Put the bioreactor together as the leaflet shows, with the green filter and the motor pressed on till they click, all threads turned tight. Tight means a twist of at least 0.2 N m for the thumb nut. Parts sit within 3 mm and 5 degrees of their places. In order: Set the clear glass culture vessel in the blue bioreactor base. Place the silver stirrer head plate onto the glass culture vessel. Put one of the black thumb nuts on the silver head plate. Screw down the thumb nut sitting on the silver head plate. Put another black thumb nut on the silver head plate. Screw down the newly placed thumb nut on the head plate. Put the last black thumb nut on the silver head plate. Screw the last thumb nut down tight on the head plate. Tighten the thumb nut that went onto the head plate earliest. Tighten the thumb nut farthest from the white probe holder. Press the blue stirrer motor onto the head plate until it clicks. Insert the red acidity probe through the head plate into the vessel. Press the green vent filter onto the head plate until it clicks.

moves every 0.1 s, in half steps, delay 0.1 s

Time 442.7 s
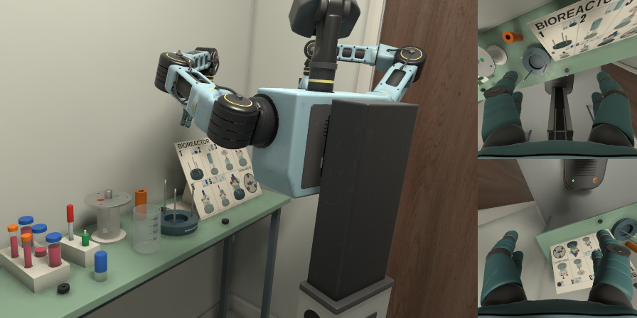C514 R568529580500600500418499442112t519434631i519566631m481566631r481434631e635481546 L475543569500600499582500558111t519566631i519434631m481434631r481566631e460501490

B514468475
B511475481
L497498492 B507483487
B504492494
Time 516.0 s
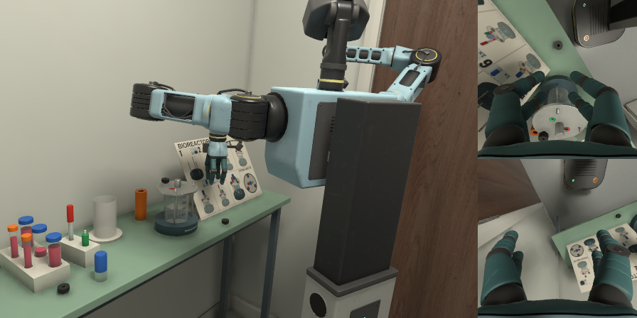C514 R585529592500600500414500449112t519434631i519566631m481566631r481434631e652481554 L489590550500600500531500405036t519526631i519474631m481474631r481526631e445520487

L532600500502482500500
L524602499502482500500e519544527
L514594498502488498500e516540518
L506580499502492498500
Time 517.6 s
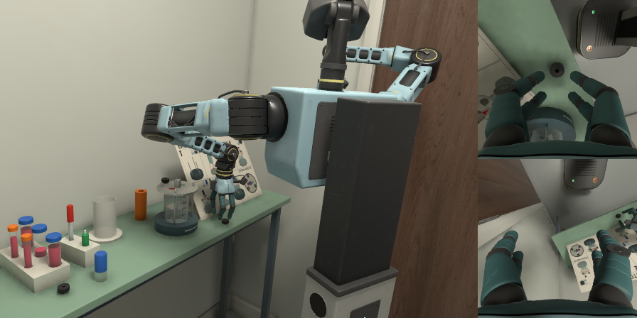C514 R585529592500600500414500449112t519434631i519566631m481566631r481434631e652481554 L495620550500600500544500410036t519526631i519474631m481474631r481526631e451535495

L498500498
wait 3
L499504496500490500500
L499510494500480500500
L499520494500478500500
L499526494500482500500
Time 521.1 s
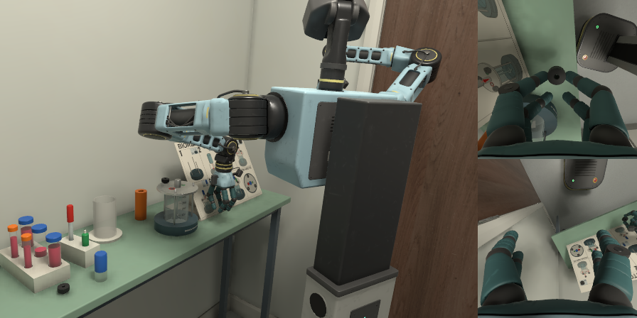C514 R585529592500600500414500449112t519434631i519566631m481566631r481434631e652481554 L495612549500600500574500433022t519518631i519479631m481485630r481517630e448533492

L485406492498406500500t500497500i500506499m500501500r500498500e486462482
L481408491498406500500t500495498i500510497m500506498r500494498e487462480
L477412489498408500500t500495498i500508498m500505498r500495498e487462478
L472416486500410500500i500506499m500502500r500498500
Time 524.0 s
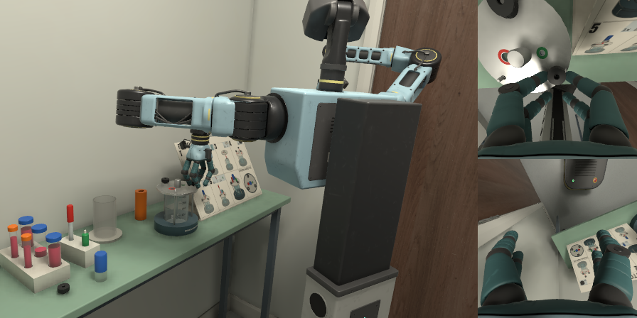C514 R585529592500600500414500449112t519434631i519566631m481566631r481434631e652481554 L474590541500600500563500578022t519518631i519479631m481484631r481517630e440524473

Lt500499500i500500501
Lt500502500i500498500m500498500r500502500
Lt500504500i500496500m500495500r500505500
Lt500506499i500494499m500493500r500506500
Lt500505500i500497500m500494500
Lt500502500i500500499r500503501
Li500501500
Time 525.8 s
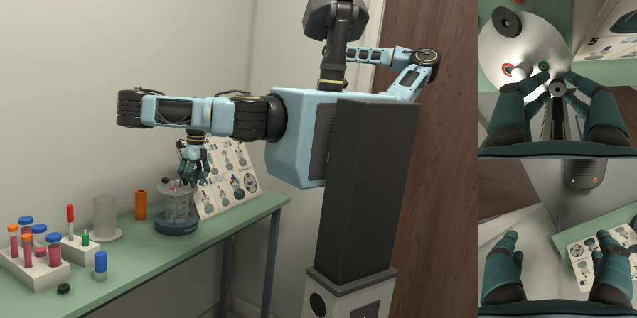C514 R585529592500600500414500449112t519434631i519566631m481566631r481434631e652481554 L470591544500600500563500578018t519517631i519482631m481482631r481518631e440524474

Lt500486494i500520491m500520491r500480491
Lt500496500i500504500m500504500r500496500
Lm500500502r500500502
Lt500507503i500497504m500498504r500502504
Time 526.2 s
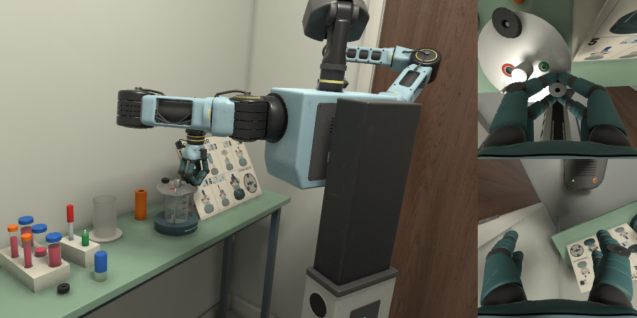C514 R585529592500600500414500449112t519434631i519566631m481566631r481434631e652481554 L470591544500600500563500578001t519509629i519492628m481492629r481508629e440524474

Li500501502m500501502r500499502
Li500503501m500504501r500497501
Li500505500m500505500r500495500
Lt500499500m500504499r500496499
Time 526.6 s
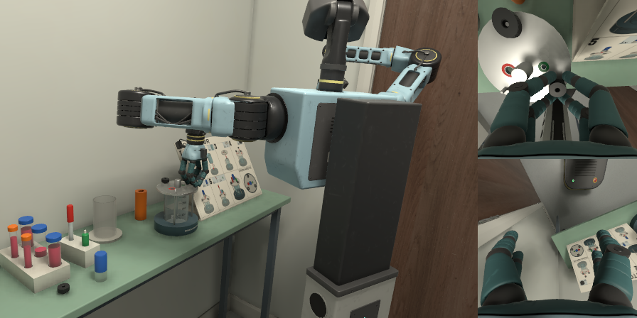C514 R585529592500600500414500449112t519434631i519566631m481566631r481434631e652481554 L470591544500600500563500578007t519515631i519491631m481493632r481508631e440524474

Lt500483493i500523487m500524486r500476486
Lt500470482i500539467m500540466r500460466
L502500498500506500500t500467476i500544453m500546451r500454451
L502498498500544500500t499472480i500541459m500544456r500456456
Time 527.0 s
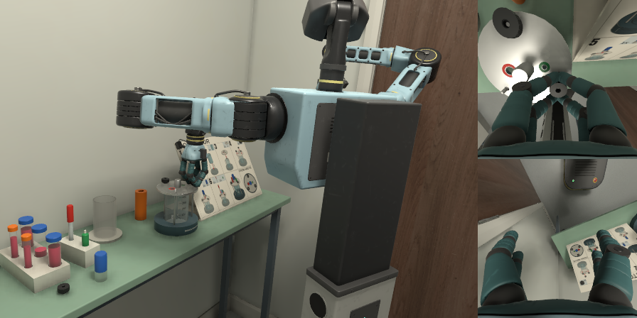C514 R585529592500600500414500449112t519434631i519566631m481566631r481434631e652481554 L470591543500600500563500578000t519506628i519497629m481496630r481505630e440524474

L502498498500586500500t499503504i500499502m500500501r500499501
L502498498500616500500
L502498498500624500500t500501502
L502500498500626500500i500503499m500504499r500496499e501492506
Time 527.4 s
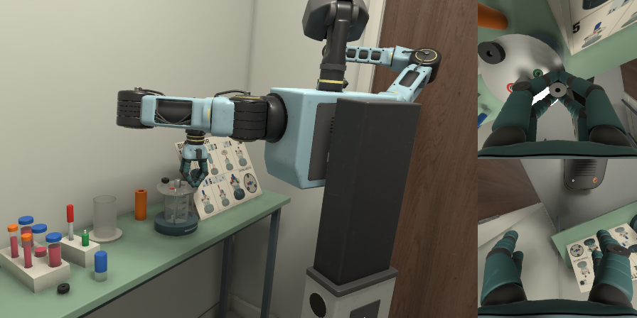C514 R585529592500600500414500449112t519434631i519566631m481566631r481434631e652481554 L470591544500600500594500535000t519509631i519494632m481494632r481507632e440524474

L502500498500628500500t500485492i500526485m500526485r500474485
L502500498500628500500t500473482i500541465m500541465r500458465
L500498498500628500500t500467474i500546449m500547448r500452448
L500498498500628500500t500470476i500544451m500546449
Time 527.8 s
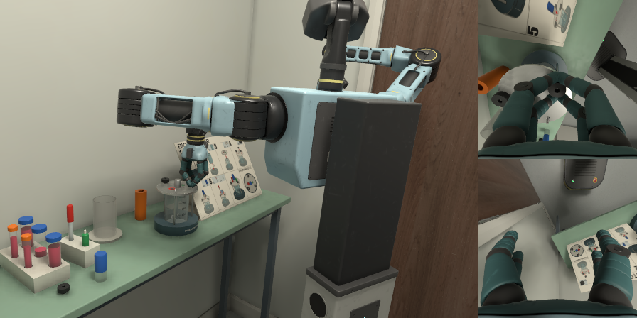C514 R585529592500600500414500449112t519434631i519566631m481566631r481434631e652481554 L470591544500600500590500457000t519504628i519497631m481496631r481505632e440523474

L500498498500628500500m500544451r500454450
L502498498500626500500t500472478
L500498498500626500500t499473479m500544452r500455450e500494502
L502498498500626500500t499480487i500537466m500535468r500462466
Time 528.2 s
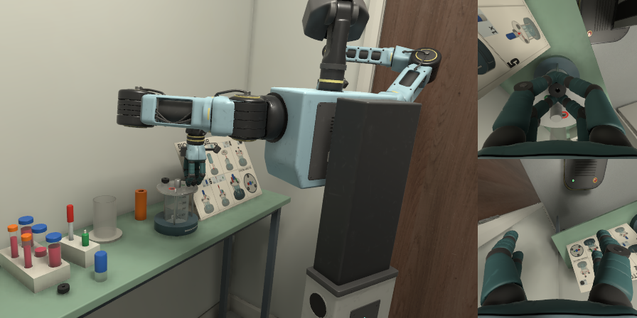C514 R585529592500600500414500449112t519434631i519566631m481566631r481434631e652481554 L470591544500600500532500405000t519502627i519496631m481498630r481504631e440523474

L503498496500620500500t499496498i500514489m500512490r500486489
L502498498500584500500t500509504i500494499m500492500r500506499
Lt500511504i500491500m500489502r500509500
L500496498500512500500t500511504i500490501m500488503
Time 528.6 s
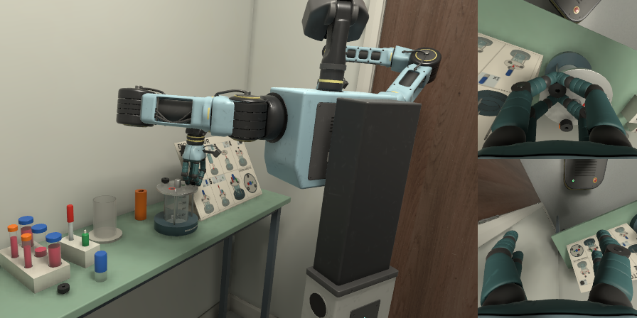C514 R585529592500600500414500449112t519434631i519566631m481566631r481434631e652481554 L470591544500600500469500405000t519506629i519495630m481496629r481506630e440523474

Lt500508502i500492501m500490502r500508501
Lt500502501i500497501m500495501r500503501
L500500498500492500500m500499500r500501500
L500500498500454500500m500501500r500499500
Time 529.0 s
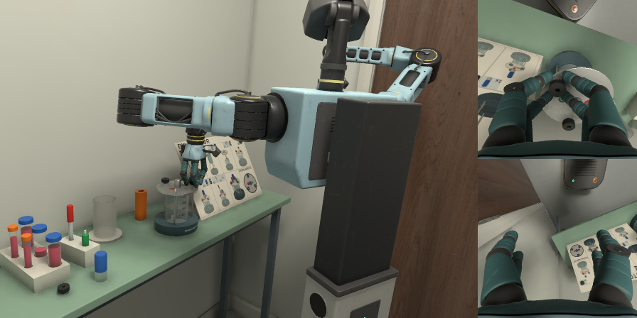C514 R585529592500600500414500449112t519434631i519566631m481566631r481434631e652481554 L470591544500600500467500406012t519515632i519486631m481485631r481514631e440523474

L500500498500410500500i500501500
L501498496500380500500e500496502
L501498496500370500500
L502498498500368500500
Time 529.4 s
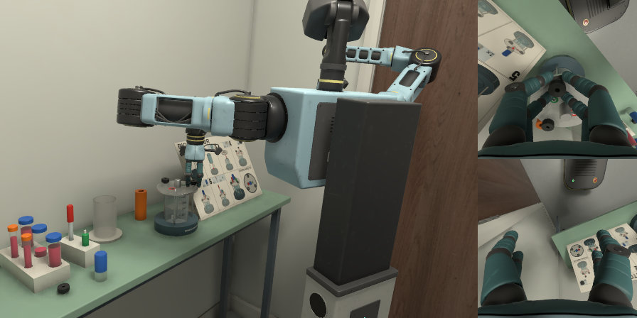C514 R585529592500600500414500449112t519434631i519566631m481566631r481434631e652481554 L470591544500600500521500402011t519514632i519486631m481486631r481514631e440523474

L502500498500366500500
L500500498500366500500
L500500498500368500500
L500498498500368502500
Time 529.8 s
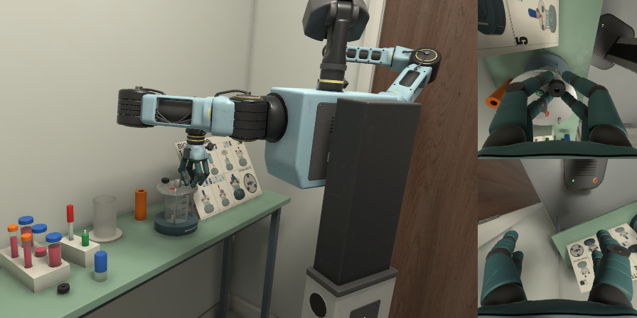C514 R585529592500600500414500449112t519434631i519566631m481566631r481434631e652481554 L470591544500600500587500451011t519514632i519486631m481486631r481513631e441523474

L500498498500368502500e500496502
L500498498502368500500
L500500498502368500500
L500500498500366500500
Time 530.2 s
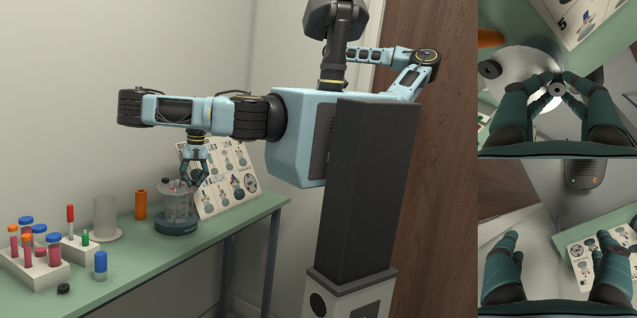C514 R585529592500600500414500449112t519434631i519566631m481566631r481434631e652481554 L470591544500600500595500531011t519514632i519487631m481486631r481513631e440523474

L500500498500366500500
L500498498500368500500
L500498498500368500500e500500500
L500498498500368500500
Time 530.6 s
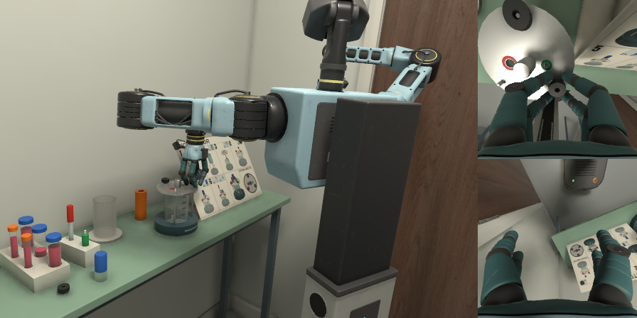C514 R585529592500600500414500449112t519434631i519566631m481566631r481434631e652481554 L470591544500600500541500591011t519514632i519487631m481486631r481513631e440525474

L500500498500368502500
L502500498500368502500
L502500498500366500500e500498502
L501500496500366500500
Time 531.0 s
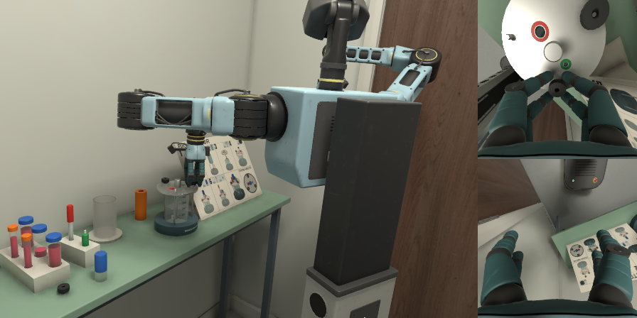C514 R585529592500600500414500449112t519434631i519566631m481566631r481434631e652480554 L470591544500600500460500592011t519514632i519487631m481486631r481513631e441525474

L501498496500368500500
L500498498500368500500
L500498498500368500500
L500500498500366500500
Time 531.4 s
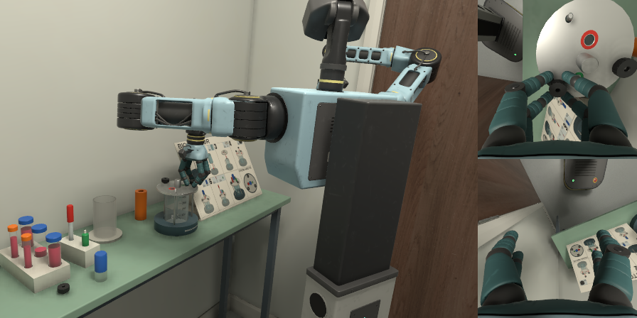C514 R585529592500600500414500449112t519434631i519566631m481566631r481434631e652481554 L470591544500600500405500531011t519514632i519487631m481486631r481513631e440525474

L500500498500368500500e500502500
L500500498500368500500
L500498498502382500500t500494500i500506500m500506500r500495500
L500498498500460500500
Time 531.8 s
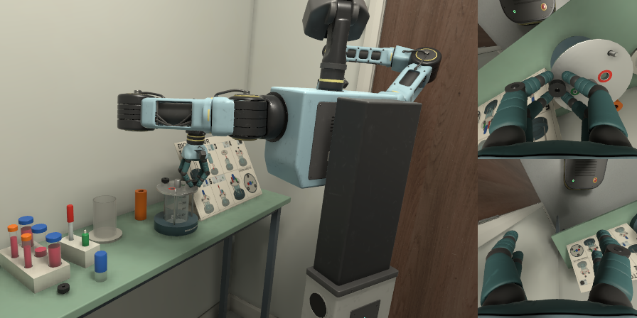C514 R585529592500600500414500449112t519434631i519566631m481566631r481434631e652480554 L470591544500600500413500451010t519514632i519487631m481486631r481513631e441526474

L500500498500548500500t500493500i500506500m500506500r500495500
L502500498500608500500t500494500i500506500m500506500r500494500e500494502
L502500498500628500500t500495498i500506498m500506498r500494498
L500498498500632500500t500481489i500528483m500526484r500473484
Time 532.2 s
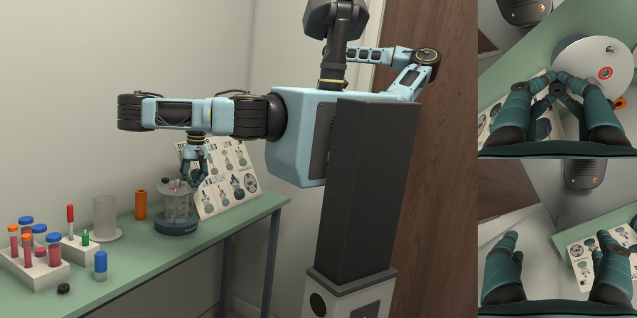C514 R585529592500600500414500449112t519434631i519566631m481566631r481434631e652481554 L470591544500600500403500476000t519506632i519492632m481494631r481508632e441526474

L500498498500632500500t500474483i500538472m500536473r500463473
L500498498500634500500t500465471i500548449m500545452r500453451
L501498496500634500500e500490502
L500498498500632500500t499469474
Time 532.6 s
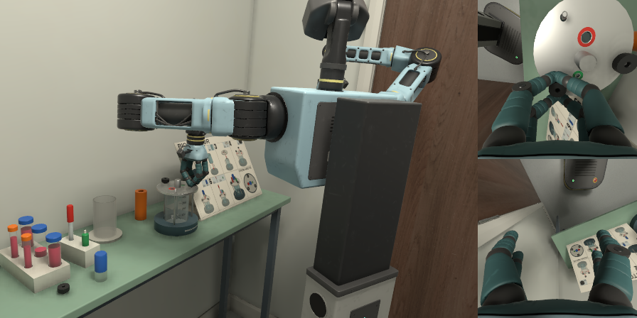C514 R585529592500600500414500449112t519434631i519566631m481566631r481434631e652481554 L470591544500600500417500556000t519501629i519495631m481496630r481505631e441526474

L500498498500632500500
L500498498500632500500
L501498496500634500500
L501498496500634500500
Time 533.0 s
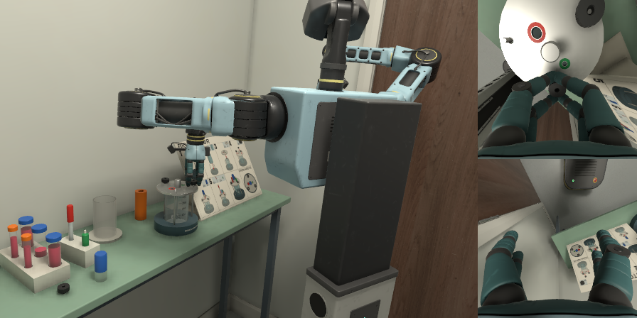C514 R585529592500600500414500449112t519434631i519566631m481566631r481434631e652481554 L470591544500600500486500599000t519500628i519494632m481497630r481505631e440524474

L500498498500634500500
L500498498500632500500e500492502
L500498498500632498500
L500498498500632498500
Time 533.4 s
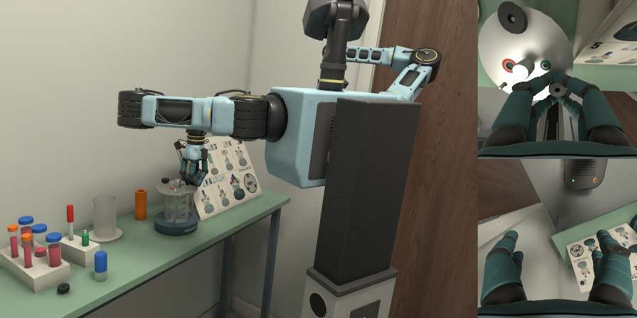C514 R585529592500600500414500449112t519434631i519566631m481566631r481434631e652481554 L470591544499600499564501577000t519500628i519493632m481497630r481505631e441524474

L500498498500634498500
L500500498502634500500
L500500498500632500500
L502498498500632500500e500494502
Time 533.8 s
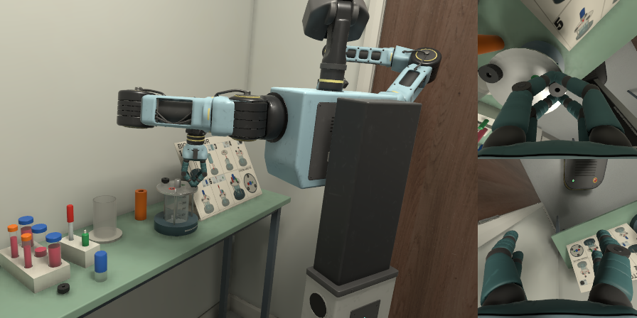C514 R585529592500600500414500449112t519434631i519566631m481566631r481434631e652481554 L470591544500600500600500504000t519500628i519493632m481497630r481505631e440524474

L502498498500632500500
L500498498500634500500
L500498498500634500500t499471476
L502498498498634500500
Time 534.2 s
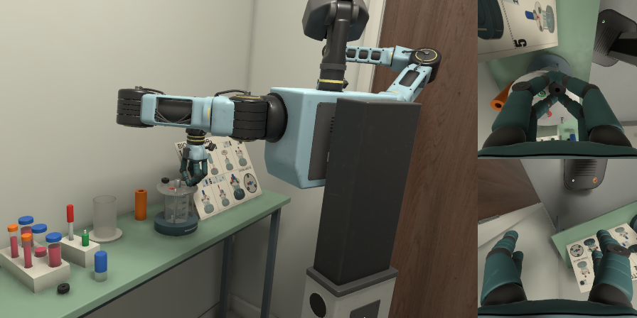C514 R585529592500600500414500449112t519434631i519566631m481566631r481434631e652481554 L470591544500600500570501429000t519500628i519493632m481497630r481505631e440523474

L502498498498632500500m500544453r500455452e501496506
L502498498500632500500t499479485i500541464m500536469r500462468
L500498498500626500500t499497497i500518488m500513491r500485490
L502498498500586500500t499512503i500497498m500493500r500505500
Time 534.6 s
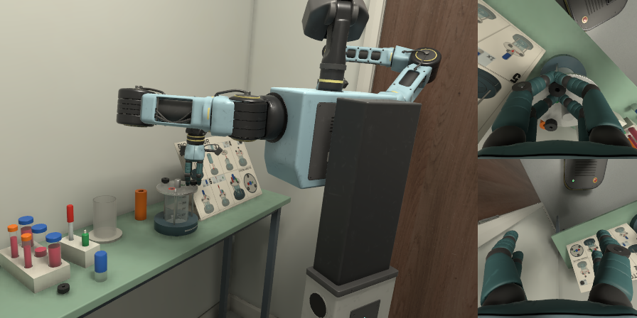C514 R585529592500600500414500449112t519434631i519566631m481566631r481434631e652481554 L470591544500600500494500400000t519501628i519493632m481496630r481506631e440523474

L502498498500542500500t500513503i500493499m500490500r500508500
Lt500512504i500491501m500492502
Lt500507502m500494501
Lt500502501
